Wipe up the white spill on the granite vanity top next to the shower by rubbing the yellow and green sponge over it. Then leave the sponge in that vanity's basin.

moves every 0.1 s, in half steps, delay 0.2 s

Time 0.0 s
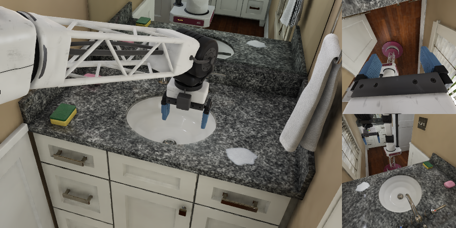C538 R513634421500600500596500472094e418540304

hold
R493504505
R482506512
R464514525502500500500
R444522541504500499500
R426530552504498499500
R417530557
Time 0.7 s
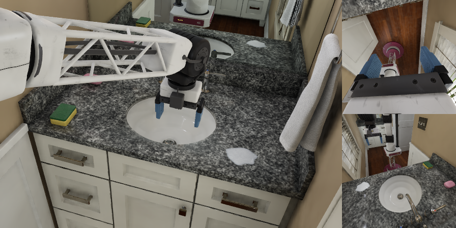C538 R508636425500600501596500472094e417540305

R415530561504498499500
R415530561
R413532561504500501500
R413534561506498501500
R413534561506498499500
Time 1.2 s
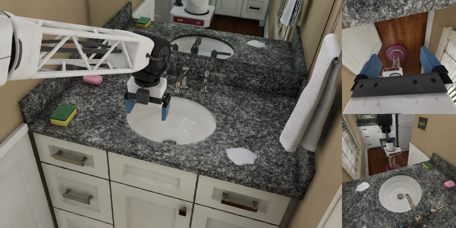C538 R486645440502600504596500473094e412541310

R415534561
R415532561504500501500
R415532561504498501500
R415532561504498499500
R415532561506498499500
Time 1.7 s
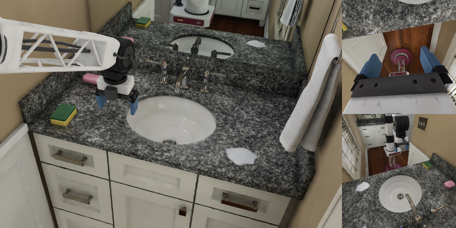C538 R462654457502600508597500474094e407544318

R413532561
R413532561504500501500
R415532561504498499500
R415532561506498499500
R415534561
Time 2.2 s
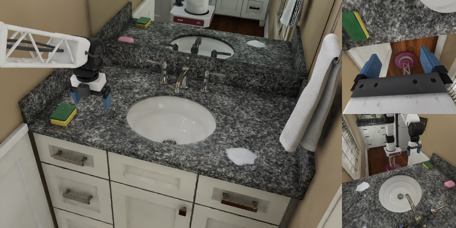C538 R439662474503599512597500475094e402548329

R415532561504500501500
R417540559504498499500
R422546556504498499500
R433550545
R449550535502500500500
